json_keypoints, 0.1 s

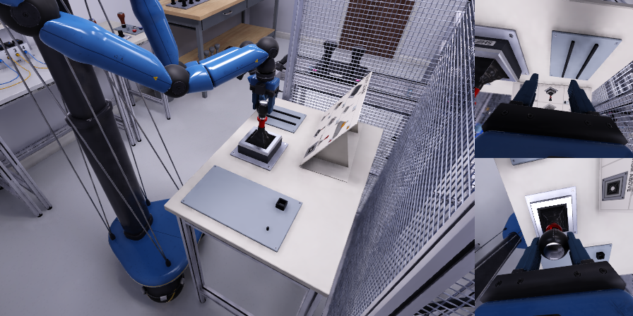R 528 181 210, 0 0 -100, 97 -23 0, 52. L 505 398 127, 48 -17 -86, 33 95 0, 60. Base. Camera 686 -707 786, -20 70 -68, 96 28 0
{"right": {"points": [528.1, 181.2, 330.5, 493.4, 189.6, 210.4, 563.3, 173.4, 210.5]}, "left": {"points": [447.1, 418.3, 229.6, 518.3, 436.2, 126.6, 492.3, 360.6, 126.5]}, "base": [0.0, 0.0, 0.000]}

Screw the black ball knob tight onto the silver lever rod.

{"right": {"points": [528.0, 182.4, 330.1, 501.9, 198.5, 210.1, 554.8, 166.7, 210.2]}, "left": {"points": [446.9, 418.7, 229.6, 518.1, 436.6, 126.6, 492.0, 361.0, 126.5]}, "base": [0.1, 0.2, 0.000]}
